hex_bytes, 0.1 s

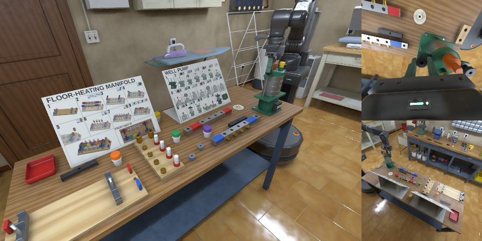R 445 259 891, 0 100 0, 59 0 80, 27. Base. Camera 1297, -2 52 85, 100 4 0

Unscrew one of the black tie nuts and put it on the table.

8017F97FC7FF801562FFF800800800
